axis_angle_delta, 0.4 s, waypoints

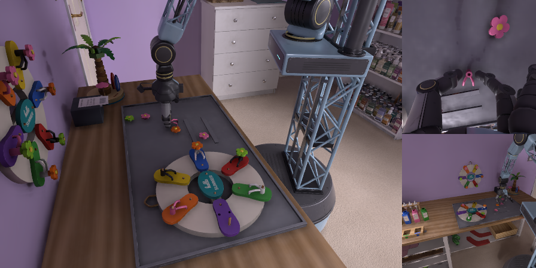R 597 274 35, 1 -5 -100, 10 -99 5, 26, tips 0 -26 176, 30 124 157, 0 24 178, -30 124 157. Camera 417 1153 579, 5 -82 -57, -100 -6 1

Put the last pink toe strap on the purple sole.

position: 0.0 -0.1 -0.3; rotation: -0.32 0.95 -0.06 0.4; gripper: 1.9; thumb: 0.0 0.5 0.0; index: 0.0 0.0 0.1; middle: 0.0 -0.5 0.0; ring: 0.0 0.1 0.0
